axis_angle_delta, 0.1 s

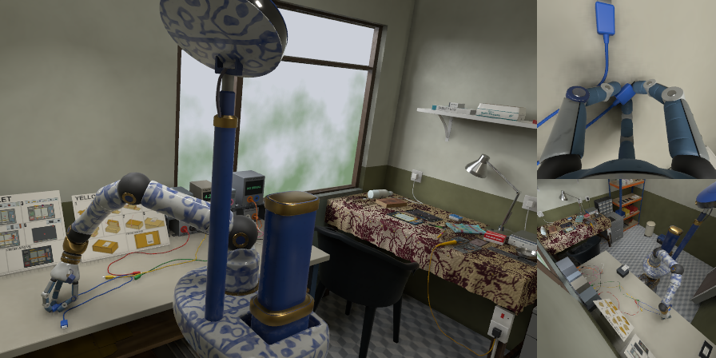R 420 459 17, -18 37 -91, 60 78 20, 21, tips 0 -18 145, 16 10 145, -16 10 145. Base. Camera -876 666 818, 75 -61 -26, -61 -79 9

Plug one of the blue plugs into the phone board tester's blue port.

position: 0.1 0.0 -0.1; rotation: 0.90 0.43 0.00 9.5; gripper: 0.6; thumb: 0.0 0.2 0.0; index: -0.4 -0.3 -0.2; middle: 0.4 -0.3 -0.2
base: 0.0 0.0 0.0
